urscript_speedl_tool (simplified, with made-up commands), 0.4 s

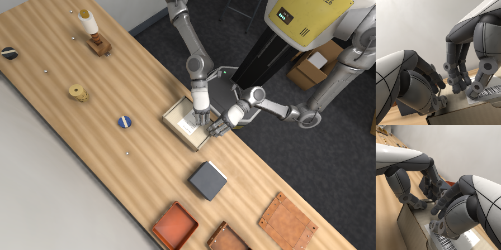R 173 738 244, 18 91 -37, -1 -37 -93, 10, tips 17 39 134, 25 64 136, 6 65 135, -11 66 132. L 205 737 204, -60 71 -36, 37 65 66, 12, tips 17 -38 133, 25 -67 135, 6 -67 135, -11 -67 132. Base. Camera 825, 13 95 28, 99 -14 0

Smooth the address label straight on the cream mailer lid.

right: speedl(in_tool([0.001, 0.022, -0.075, 0.00, 0.00, 0.00]), a=5)
right: rq_move(143)
right: set_thumb([-0.007, -0.040, -0.002])
right: set_index([0.000, 0.027, 0.000])
right: set_middle([0.000, 0.025, 0.000])
right: set_ring([0.000, 0.027, 0.000])
left: speedl(in_tool([0.005, -0.056, -0.056, 0.00, 0.00, 0.00]), a=5)
left: rq_move(101)
left: set_thumb([-0.006, 0.045, -0.009])
left: set_index([0.000, -0.026, -0.001])
left: set_middle([0.000, -0.028, -0.001])
left: set_ring([0.000, -0.027, 0.000])
set_base([0.000, 0.000, 0.000])
